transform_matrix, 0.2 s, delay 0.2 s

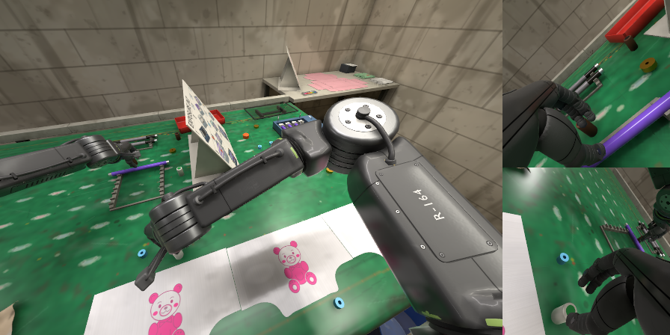R 307 195 64, 0 0 -100, 50 87 0, 33, tips 13 17 104, 20 62 105, 5 62 105, -9 34 56, -18 33 50. L 624 443 57, 25 9 -97, -90 -34 -26, 28, tips 13 -19 104, 20 -59 105, 5 -60 105, -8 -34 56, -18 -33 50. Base. Head 0 42. Camera 137 2 465, 74 0 -67, 0 -100 0
right matrix: -0.868 0.497 0.002 0.307 0.497 0.868 -0.001 0.195 -0.002 0.000 -1.000 0.064; gripper: 0.033; thumb: 0.013 0.017 0.104; index: 0.020 0.062 0.105; middle: 0.005 0.062 0.105; ring: -0.009 0.034 0.056; little: -0.018 0.033 0.050
left matrix: 0.349 -0.904 0.246 0.624 -0.937 -0.337 0.090 0.443 0.002 -0.262 -0.965 0.057; gripper: 0.028; thumb: 0.013 -0.019 0.104; index: 0.020 -0.059 0.105; middle: 0.005 -0.060 0.105; ring: -0.008 -0.034 0.056; little: -0.018 -0.033 0.050
base: 0.000 0.000 0.000
head: 0.000 0.732

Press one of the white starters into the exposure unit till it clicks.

right matrix: -0.868 0.497 0.003 0.308 0.497 0.868 -0.001 0.190 -0.003 0.000 -1.000 0.047; middle: 0.005 0.063 0.105
left matrix: 0.357 -0.904 0.236 0.624 -0.934 -0.346 0.091 0.437 0.000 -0.253 -0.967 0.040; thumb: 0.013 -0.020 0.104; ring: -0.008 -0.034 0.055; little: -0.017 -0.032 0.050
head: -0.002 0.732
